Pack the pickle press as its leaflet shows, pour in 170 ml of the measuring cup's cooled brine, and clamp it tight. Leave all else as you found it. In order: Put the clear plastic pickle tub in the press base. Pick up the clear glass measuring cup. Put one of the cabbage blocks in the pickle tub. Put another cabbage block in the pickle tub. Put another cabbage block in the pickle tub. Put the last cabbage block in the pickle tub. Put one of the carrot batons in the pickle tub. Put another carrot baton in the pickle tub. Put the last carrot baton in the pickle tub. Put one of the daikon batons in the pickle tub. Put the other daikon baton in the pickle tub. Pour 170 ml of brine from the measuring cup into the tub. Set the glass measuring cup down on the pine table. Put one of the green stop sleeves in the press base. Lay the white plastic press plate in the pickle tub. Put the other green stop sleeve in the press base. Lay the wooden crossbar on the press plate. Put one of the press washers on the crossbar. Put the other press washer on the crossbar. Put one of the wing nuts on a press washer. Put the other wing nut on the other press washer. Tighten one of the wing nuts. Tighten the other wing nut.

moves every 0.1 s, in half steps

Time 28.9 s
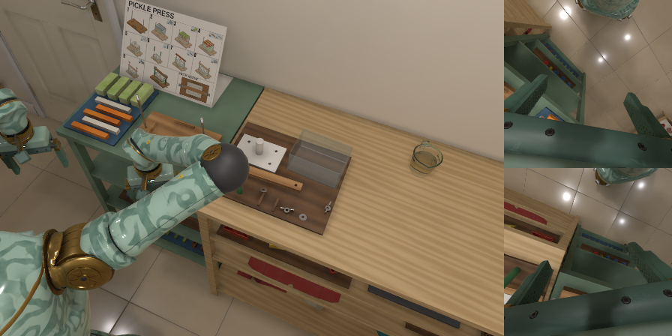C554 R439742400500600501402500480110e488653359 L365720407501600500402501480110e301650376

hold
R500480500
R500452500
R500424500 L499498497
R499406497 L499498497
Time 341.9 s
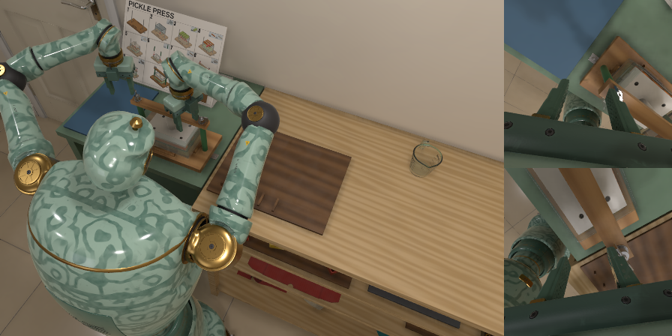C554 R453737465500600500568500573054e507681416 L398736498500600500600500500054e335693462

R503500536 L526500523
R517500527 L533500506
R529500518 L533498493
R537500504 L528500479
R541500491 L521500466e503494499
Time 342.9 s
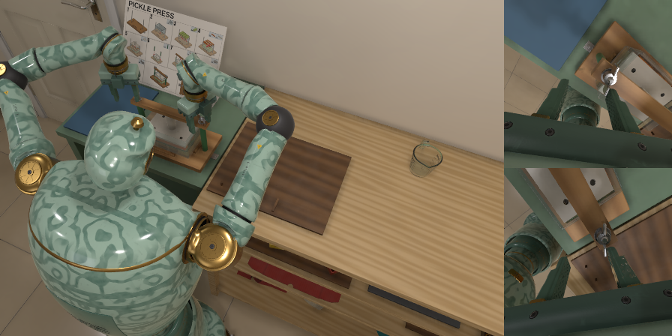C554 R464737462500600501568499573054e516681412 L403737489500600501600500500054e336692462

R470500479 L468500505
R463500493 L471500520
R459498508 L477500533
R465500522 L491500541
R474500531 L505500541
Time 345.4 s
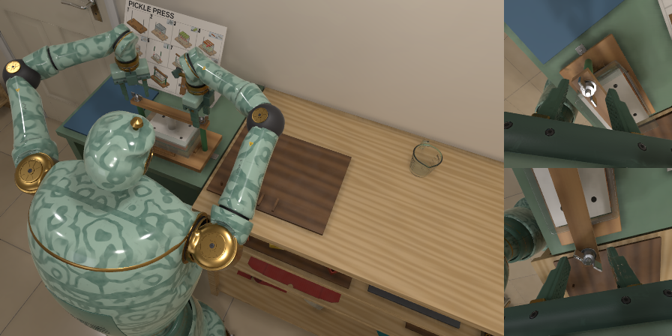C554 R464739471500600500544500590054e510683415 L409739495500600500596500530054e344694466

hold
hold
L501498498
hold
hold
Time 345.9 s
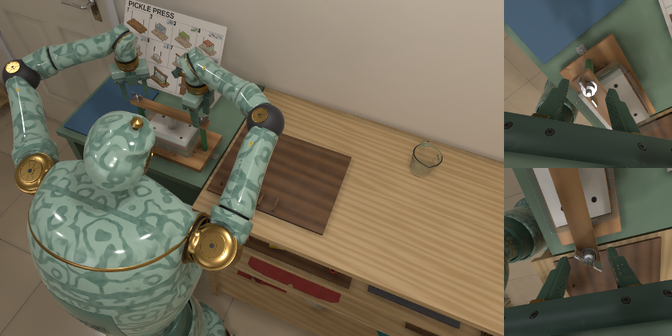C554 R464739471500600500544500590054e510683415 L409739495500600500596500530054e343694466

hold
hold
hold
hold
hold
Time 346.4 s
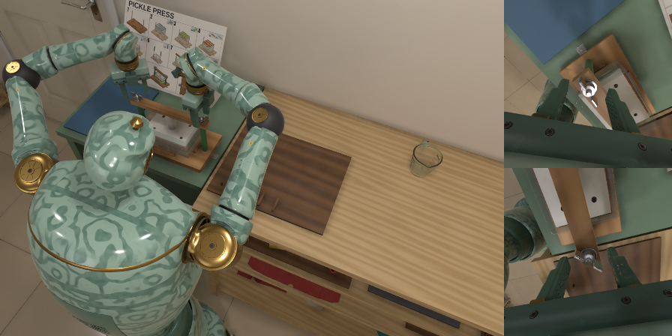C554 R464739471500600500544500590054e510683415 L409739495500600500596500530054e343694466

hold
hold
hold
hold
hold
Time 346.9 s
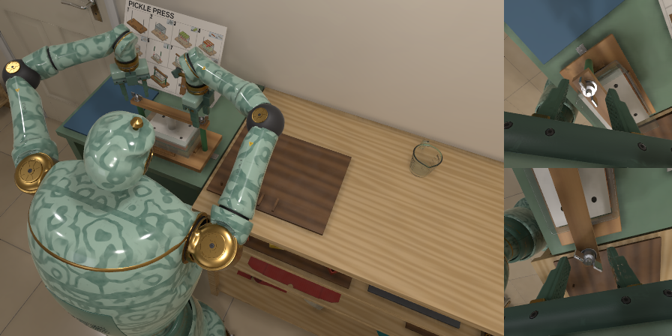C554 R464739471500600500544500590054e510683415 L409739495500600500596500530054e343694466

hold
hold
hold
R498500499500500500469 L500498500500500500469
hold
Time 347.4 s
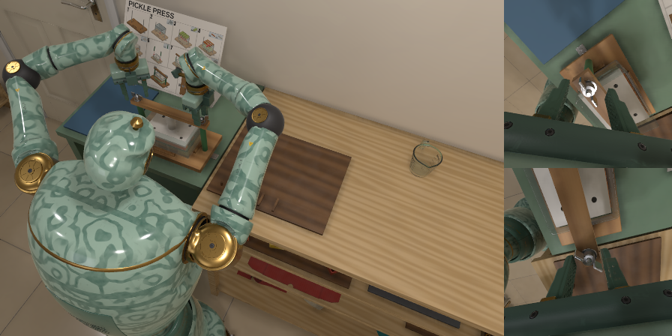C554 R464739471500600500544501590024e510683415 L409739495500600500596500530036e344694466

R501500498
hold
hold
L501500498
R503498499500510500500 L503500499501510498500
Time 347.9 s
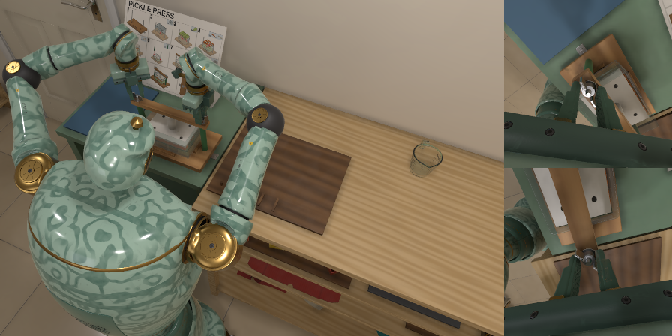C554 R464739471500600500544500590023e510683415 L409739495500600500596500529023e344694466

R503498499501550498500 L503498499500550500500
R500498500501590498500 L501498498500588500500
R500498500500608500500 L501498498500606500500
R498500499500612500500 L500498500500610500500
R500500500501610498500e506512501 L500498500498610499500
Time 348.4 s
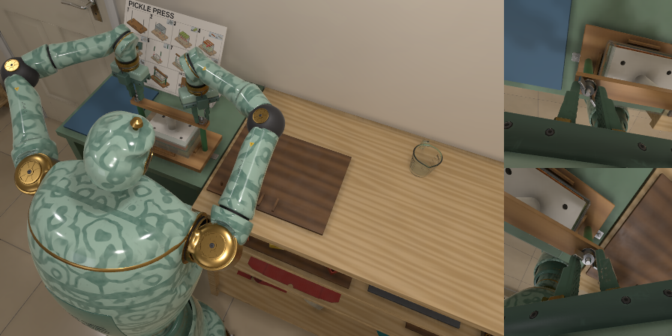C554 R464739471500600500597500525023e511683415 L409739495500600500585500448023e344691465

R500500500501612498500 L500498500498612499500
R501500498500612500500 L500500500500610500500
R501498498500612500500 L501500498500610500500
R501498498500612500500 L501498498498610499500
R498498499501610498500 L501498498498608499500
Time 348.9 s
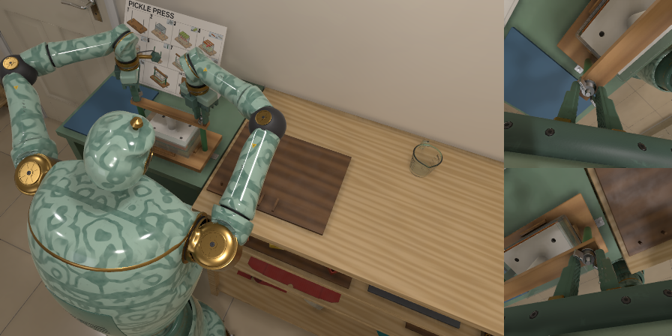C554 R464739471500600500571500430024e512686416 L409739495500600500500500400023e344689465

R498498499501612498500 L500498500500610500500
R498498499500612500500 L500498500500610500500
R499498497500614500500 L499498497498612499500
R499498497500604500500 L498498499498602499500
R498498499500568500500 L498498499500564500500
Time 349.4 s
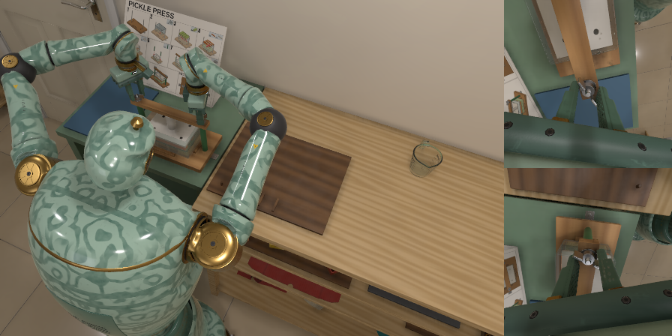C554 R464739471500600500488500401028e512688417 L409739495500600500420500440026e344687464

hold
L500498500500510500500
hold
hold
hold
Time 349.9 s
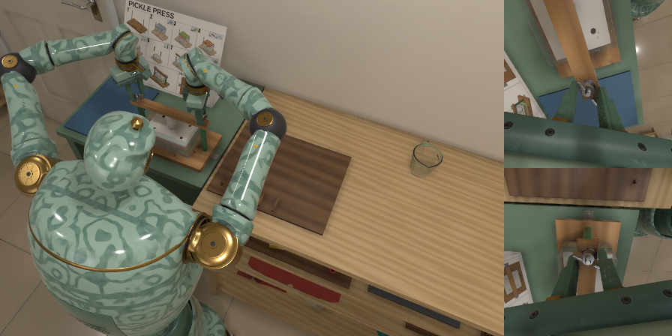C554 R464739471500600500485500401028e512688417 L409739495500600500418500442026e344686464

hold
hold
hold
R498498499500512500528 L500498500500508500529
hold
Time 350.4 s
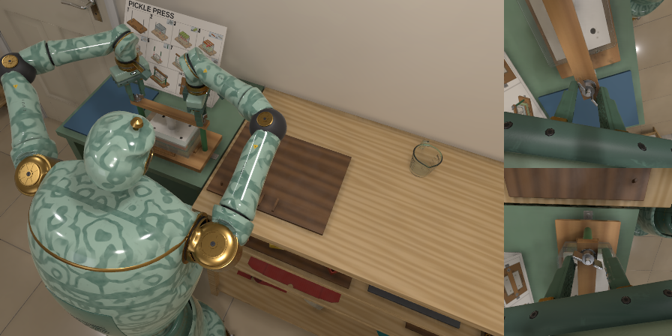C554 R464739471500600500483500401039e512688417 L409739495500600500418500443028e344686464

hold
hold
R501492498 L499490497
R501466498 L499464497
R502440492 L494440494
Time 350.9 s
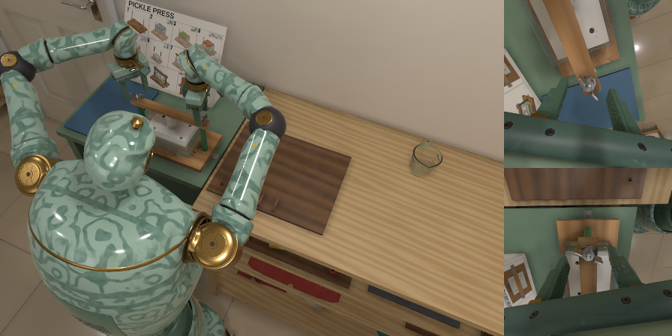C554 R464734471500600500479500402056e512686416 L409734495500600500416500445056e344685463

R504428472 L477428483
R508430452 L459430471
R511438433 L446438461
R514450428 L442450460500498500500
R511464442 L452466467
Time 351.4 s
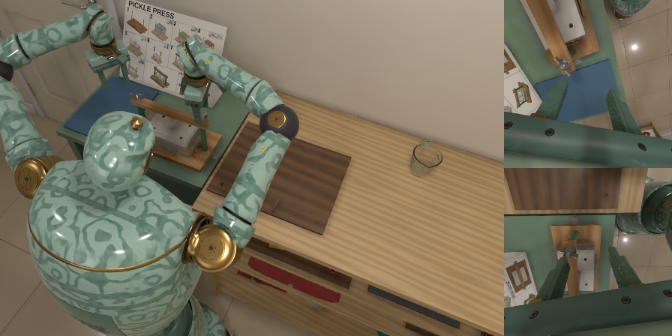C554 R467718456500600501479501402056e518676408 L397718487501600501417501445056e335679456

R508476461 L467478477
L485490490
R503498495
R501500498
hold
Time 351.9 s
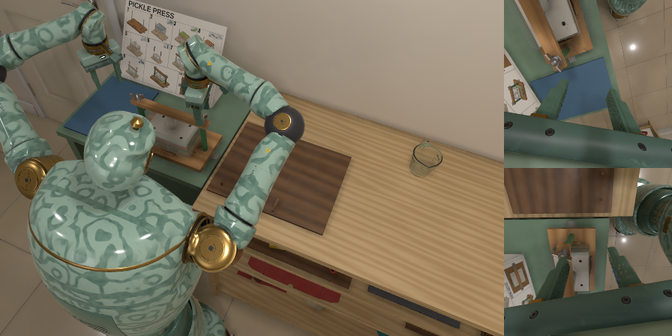C554 R468716453500600500479500402056e520674405 L395716485500600500417500445056e332678453

hold
hold
hold
hold
hold
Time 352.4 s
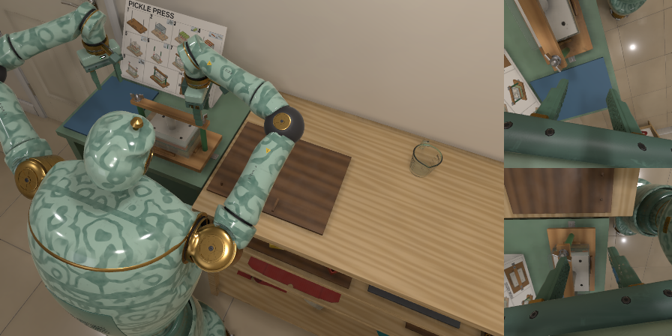C554 R467716453500600500479500402056e520674405 L395716485500600500417500445056e332678453

hold
hold
hold
hold
hold
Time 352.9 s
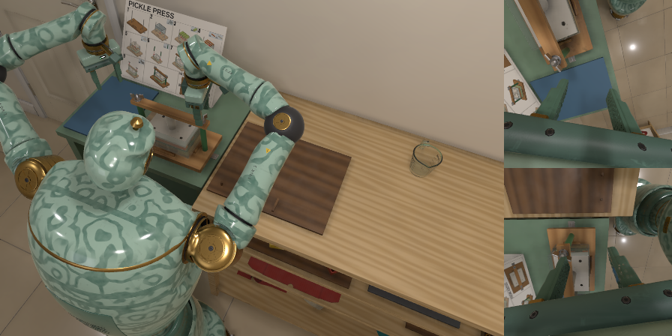C554 R467716453500600500479500402056e520674405 L395716485500600500417500445056e332678453

hold
hold
hold
hold
hold
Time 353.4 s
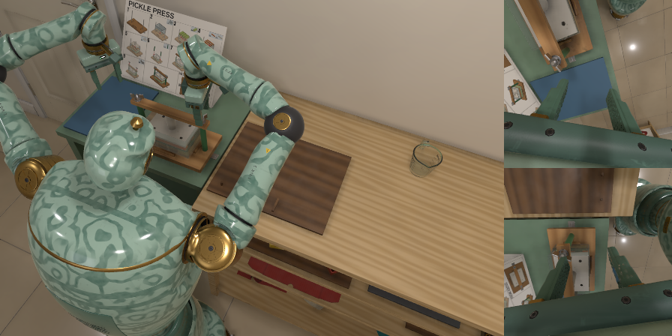C554 R467716453500600500479500402056e520674405 L395716485500600500417500445056e332678453

hold
hold
hold
hold
hold
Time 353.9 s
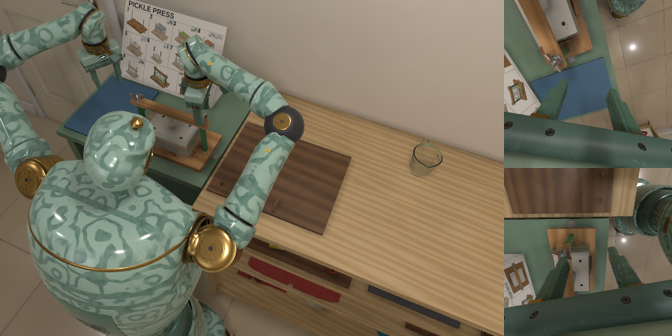C554 R467716453500600500479500402056e520674405 L395716485500600500417500445056e332678453

hold
hold
hold
hold
hold
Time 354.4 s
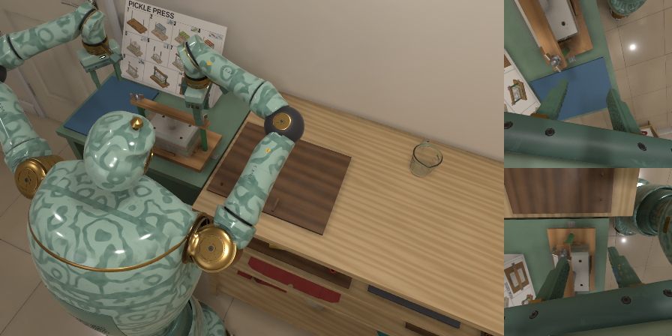C554 R467716453500600500479500402056e520674405 L395716485500600500417500445056e332678453

hold
hold
hold
hold
hold
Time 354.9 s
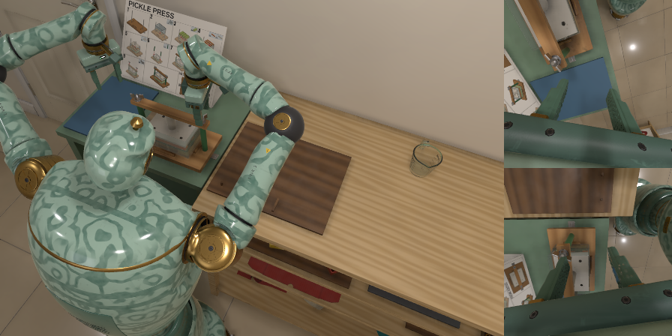C554 R467716453500600500479500402056e520674405 L395716485500600500417500445056e332678453

hold
hold
hold
hold
hold
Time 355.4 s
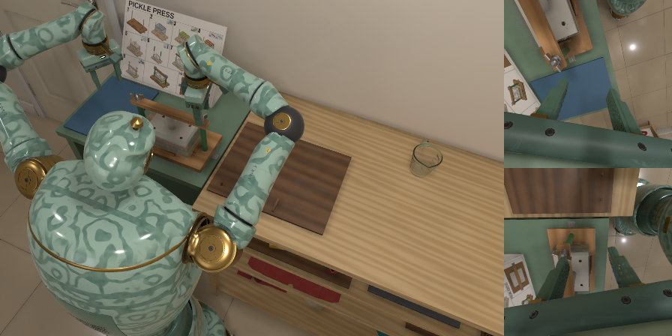C554 R467716453500600500479500402056e520674405 L395716485500600500417500445056e332678453

hold
hold
hold
hold
hold
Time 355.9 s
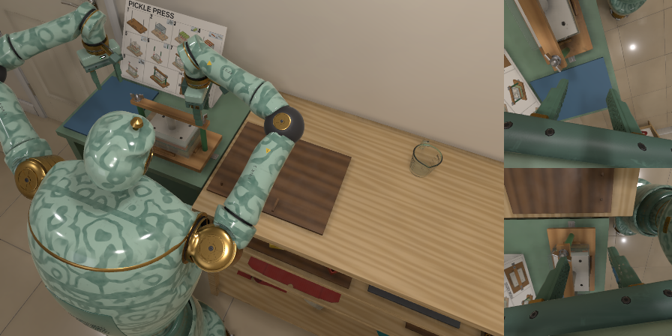C554 R467716453500600500479500402056e520674405 L395716485500600500417500445056e332678453

hold
hold
hold
hold
hold
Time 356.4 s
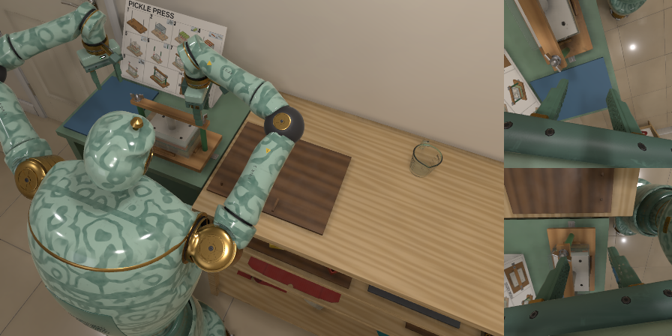C554 R467716453500600500479500402056e520674405 L395716485500600500417500445056e332678453

hold
hold
hold
hold
hold
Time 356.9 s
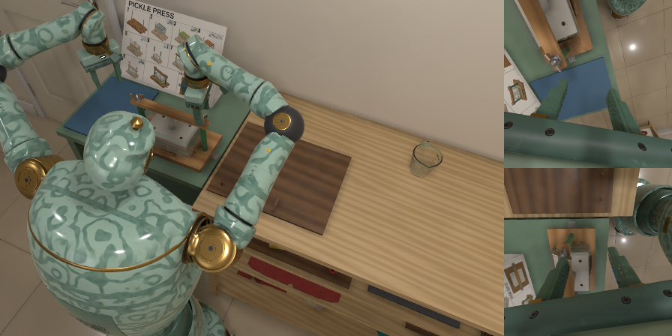C554 R467716453500600500479500402056e520674405 L395716485500600500417500445056e332678453

hold
hold
hold
hold
hold
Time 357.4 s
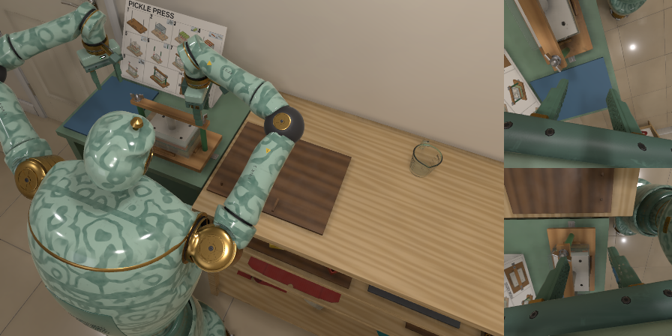C554 R467716453500600500479500402056e520674405 L395716485500600500417500445056e332678453

hold
hold
hold
hold
hold
